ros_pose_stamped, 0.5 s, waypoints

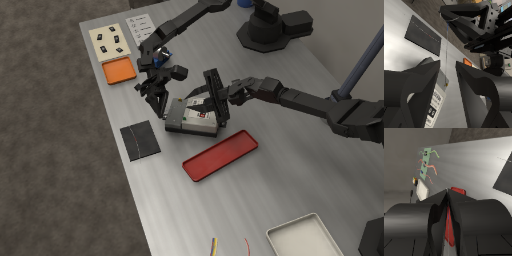R 557 -40 152, 2 85 -53, 40 -49 -78, 0. L 466 -63 152, 78 -43 -46, 7 -67 74, 22. Camera 629 736 992, -13 -63 -76, -96 26 -5
right_pose: {position: {x: 0.5574, y: -0.0400, z: 0.1520}, orientation: {x: -0.857, y: -0.172, z: -0.109, w: 0.474}}
right_gripper: {position: 0.0000}
left_pose: {position: {x: 0.4663, y: -0.0625, z: 0.1516}, orientation: {x: 0.829, y: 0.206, z: 0.382, w: 0.353}}
left_gripper: {position: 0.0222}

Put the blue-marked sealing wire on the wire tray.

right_pose: {position: {x: 0.5574, y: -0.0400, z: 0.1519}, orientation: {x: -0.856, y: -0.172, z: -0.109, w: 0.474}}
left_pose: {position: {x: 0.4890, y: -0.0711, z: 0.1395}, orientation: {x: 0.826, y: 0.218, z: 0.378, w: 0.356}}
